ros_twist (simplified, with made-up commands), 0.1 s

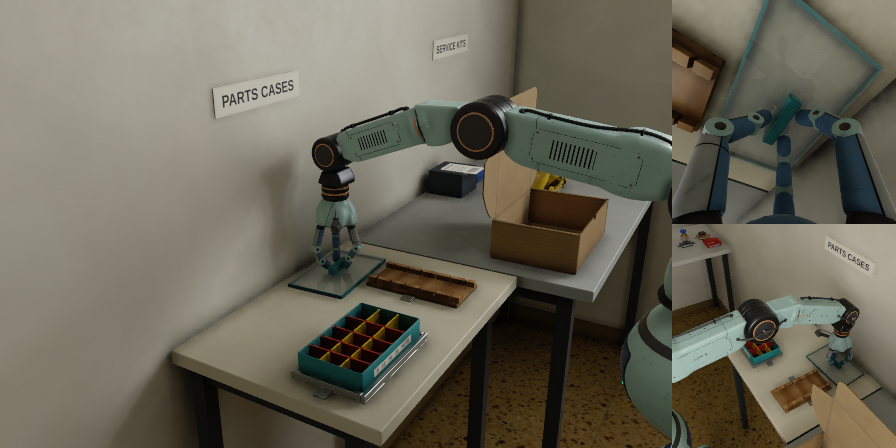R 681 -32 33, 1 0 -100, 100 7 1, 31, tips 0 -24 147, 20 12 146, -20 12 147. Base. Camera -63 1074 626, 52 -78 -35, -84 -55 -3

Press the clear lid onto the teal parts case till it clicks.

twist: {linear: {x: 0.000, y: 0.000, z: 0.000}, angular: {x: 0.00, y: 0.00, z: 0.00}}
gripper: {position: 0.031}
thumb: {thumb_x: 0.000, thumb_y: 0.000, thumb_z: 0.000}
index: {index_x: 0.000, index_y: 0.000, index_z: 0.000}
middle: {middle_x: 0.000, middle_y: 0.000, middle_z: 0.000}
cmd_vel: {linear: {x: 0.000, y: 0.000}, angular: {z: 0.00}}
